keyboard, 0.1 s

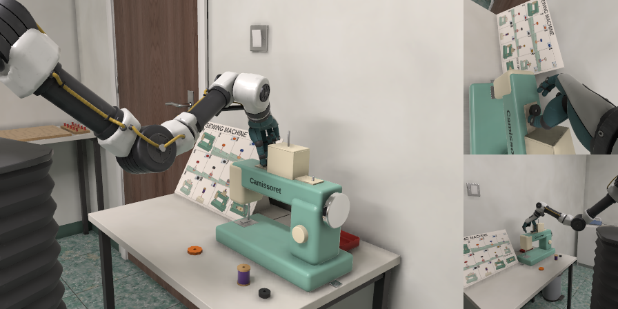R 90 303 1171, 24 97 -2, 7 0 100, 55, tips 18 9 124, 24 80 125, 6 79 125, -10 41 66, -21 39 59. Base. Camera 559, 0 24 97, 100 -1 0

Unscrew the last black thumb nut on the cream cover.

> d3 w3 x13 thumb -1 1 0
